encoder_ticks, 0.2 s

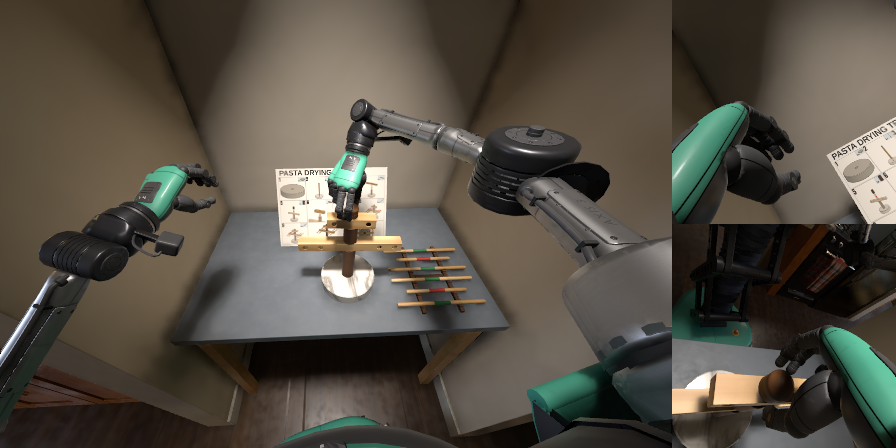R joints 91 26 -94 47 125 -104 -114, 522 -177 314, 0 -1 -100, -75 66 -1, 45, tips 15 16 124, 24 77 126, 6 77 125, -10 40 66, -21 39 59. L joints 14 37 -14 122 29 -32 20, 547 134 402, 68 -39 -63, -60 19 -77, 20, tips 15 -30 125, 21 -64 125, 4 -64 125, -12 -65 122, -28 -67 109. Torso joints 365. Base. Head -15 40. Camera 93 -22 670, 72 -19 -67, -25 -97 1
3087,2342,980,2581,3473,869,748,45,15,16,124,24,77,126,6,77,125,-10,40,66,-21,39,59,2211,2464,1889,3439,2380,1686,2271,20,15,-30,125,21,-64,125,4,-64,125,-12,-65,122,-28,-67,109,365,0,0,2048,1881,2508

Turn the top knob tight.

3088,2341,979,2580,3472,869,748,46,15,16,124,24,77,126,6,77,125,-10,40,66,-21,39,59,2211,2463,1889,3440,2379,1685,2271,20,15,-29,125,21,-65,126,4,-64,125,-12,-65,122,-27,-68,109,365,0,0,2048,1881,2508
